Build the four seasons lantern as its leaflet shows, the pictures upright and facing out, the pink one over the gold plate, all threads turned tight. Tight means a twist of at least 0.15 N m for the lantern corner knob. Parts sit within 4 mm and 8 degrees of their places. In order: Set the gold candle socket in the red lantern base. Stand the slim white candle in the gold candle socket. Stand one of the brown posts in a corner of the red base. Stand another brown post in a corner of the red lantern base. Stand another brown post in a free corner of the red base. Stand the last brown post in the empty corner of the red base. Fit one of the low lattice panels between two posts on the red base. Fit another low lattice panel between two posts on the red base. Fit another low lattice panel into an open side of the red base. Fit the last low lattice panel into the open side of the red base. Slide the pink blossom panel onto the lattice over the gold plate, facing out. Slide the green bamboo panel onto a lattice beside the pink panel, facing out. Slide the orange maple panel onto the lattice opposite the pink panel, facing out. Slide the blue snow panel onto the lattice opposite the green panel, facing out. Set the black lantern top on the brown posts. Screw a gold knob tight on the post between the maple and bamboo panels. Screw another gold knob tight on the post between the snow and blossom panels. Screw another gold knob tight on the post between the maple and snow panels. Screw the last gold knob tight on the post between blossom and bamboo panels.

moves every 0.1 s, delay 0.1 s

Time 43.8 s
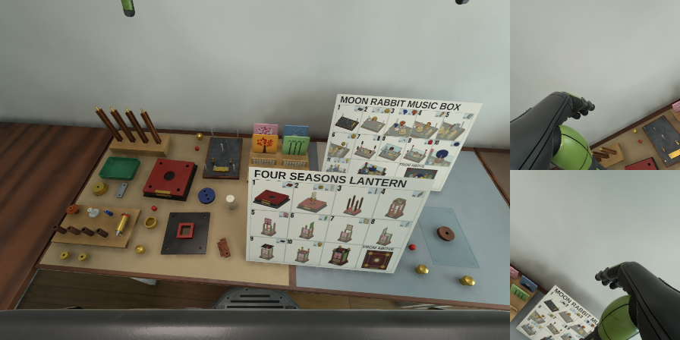C555 R572525362500600499500501600096t515488623i521606624m504606625r487607622l472604602e611521289 L450532368500600499501499400096t515512623i521394624m504394625r487393622l472396602e401522303 E500555

B521515483
B512509490
hold
hold
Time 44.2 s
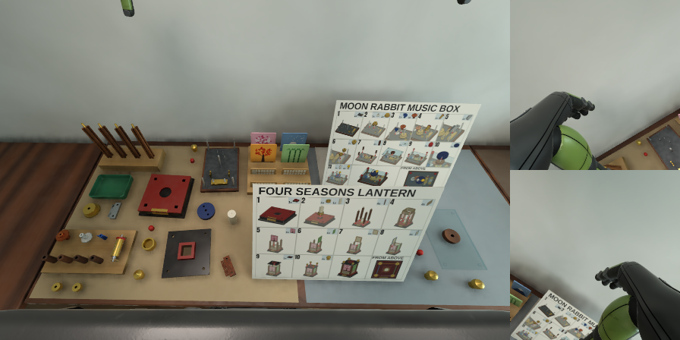C555 R572525361500600499500501600096t515488623i521606624m504606625r487607622l472604602e612521287 L450532368500600499501499400096t515512623i521394624m504394625r487393622l472396602e401522300 E500555

hold
hold
hold
hold
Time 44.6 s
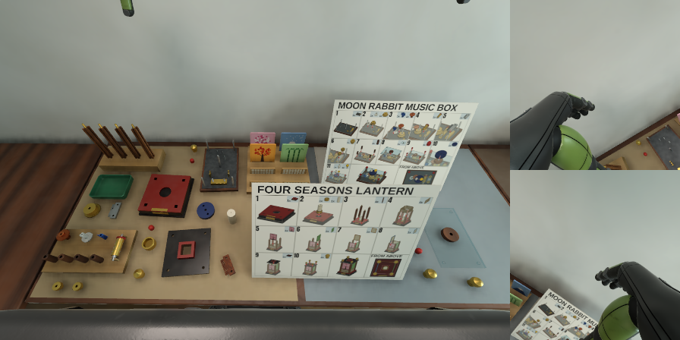C555 R572524362500600499500501600096t515488623i521606624m504606625r487607622l472604602e610521290 L449531369500600499501499400096t515512623i521394624m504394625r487393622l472396602e401523302 E500555

hold
hold
hold
hold
